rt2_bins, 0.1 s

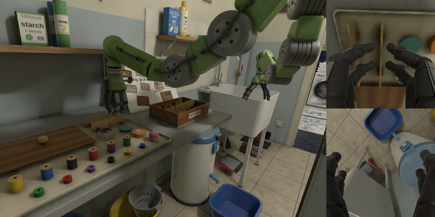R 292 -584 61, 0 0 -100, 68 73 0, 126, tips 18 -74 147, 18 74 147, -18 74 147, -18 -74 147. L 611 263 74, 0 0 -100, -100 0 0, 18, tips 18 17 146, 18 -17 146, -18 -16 146, -18 17 147. Base. Camera -33 688 331, 63 -71 -31, -74 -67 5

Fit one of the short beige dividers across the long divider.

0 128 128 128 128 128 128 0 128 128 128 128 128 128 128 128 128 128 128 128 127 128 121 128 128 128 220 128 128 128 128 128 128 128 128 128 128 128 128 128 128 128
